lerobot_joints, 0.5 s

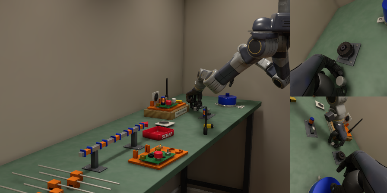R joints 86 45 -55 93 74 -97 -55, 403 -402 138, 0 0 -100, 70 71 0, 17, tips 15 25 124, 15 70 126, 6 43 74, -10 40 66, -21 39 59. L joints -23 55 -55 45 29 -50 23, 531 -217 19, 0 0 -100, -76 65 0, 27, tips 15 -26 125, 24 -66 126, 6 -69 125, -10 -40 66, -22 -39 60. Torso joints 620. Base. Camera -279 1996 533, 45 -87 -19, -89 -46 1
{"right_j1.pos": 85.5, "right_j2.pos": 45.1, "right_j3.pos": -55.2, "right_j4.pos": 92.9, "right_j5.pos": 73.7, "right_j6.pos": -96.9, "right_j7.pos": -55.1, "right_grip.pos": 17, "right_thumb_x.pos": 15.1, "right_thumb_y.pos": 25.1, "right_thumb_z.pos": 124.0, "right_index_x.pos": 15.0, "right_index_y.pos": 70.2, "right_index_z.pos": 125.6, "right_middle_x.pos": 6.5, "right_middle_y.pos": 43.3, "right_middle_z.pos": 74.1, "right_ring_x.pos": -9.9, "right_ring_y.pos": 40.1, "right_ring_z.pos": 66.1, "right_little_x.pos": -21.1, "right_little_y.pos": 39.2, "right_little_z.pos": 59.2, "left_j1.pos": -22.9, "left_j2.pos": 54.6, "left_j3.pos": -54.9, "left_j4.pos": 44.6, "left_j5.pos": 28.6, "left_j6.pos": -50.1, "left_j7.pos": 22.8, "left_grip.pos": 28, "left_thumb_x.pos": 15.4, "left_thumb_y.pos": -26.1, "left_thumb_z.pos": 124.7, "left_index_x.pos": 23.5, "left_index_y.pos": -66.4, "left_index_z.pos": 125.7, "left_middle_x.pos": 6.0, "left_middle_y.pos": -68.8, "left_middle_z.pos": 125.5, "left_ring_x.pos": -10.3, "left_ring_y.pos": -40.0, "left_ring_z.pos": 66.1, "left_little_x.pos": -21.7, "left_little_y.pos": -38.9, "left_little_z.pos": 60.1, "t1.pos": 620.5, "forward.pos": 0.0, "left.pos": 0.0, "turn_left.pos": 0.0}

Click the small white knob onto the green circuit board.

{"right_j1.pos": 85.5, "right_j2.pos": 45.1, "right_j3.pos": -55.2, "right_j4.pos": 92.9, "right_j5.pos": 73.7, "right_j6.pos": -96.9, "right_j7.pos": -55.1, "right_grip.pos": 17, "right_thumb_x.pos": 15.0, "right_thumb_y.pos": 25.3, "right_thumb_z.pos": 124.0, "right_index_x.pos": 14.8, "right_index_y.pos": 70.3, "right_index_z.pos": 125.5, "right_middle_x.pos": 6.4, "right_middle_y.pos": 43.4, "right_middle_z.pos": 74.1, "right_ring_x.pos": -9.9, "right_ring_y.pos": 40.2, "right_ring_z.pos": 66.1, "right_little_x.pos": -20.8, "right_little_y.pos": 39.1, "right_little_z.pos": 59.3, "left_j1.pos": -22.9, "left_j2.pos": 54.6, "left_j3.pos": -54.9, "left_j4.pos": 44.6, "left_j5.pos": 28.6, "left_j6.pos": -50.1, "left_j7.pos": 22.8, "left_grip.pos": 3, "left_thumb_x.pos": 15.4, "left_thumb_y.pos": -31.2, "left_thumb_z.pos": 124.3, "left_index_x.pos": 23.6, "left_index_y.pos": -59.5, "left_index_z.pos": 125.9, "left_middle_x.pos": 6.0, "left_middle_y.pos": -59.9, "left_middle_z.pos": 125.5, "left_ring_x.pos": -9.9, "left_ring_y.pos": -40.3, "left_ring_z.pos": 65.6, "left_little_x.pos": -21.5, "left_little_y.pos": -38.9, "left_little_z.pos": 60.1, "t1.pos": 620.5, "forward.pos": 0.0, "left.pos": 0.0, "turn_left.pos": 0.0}
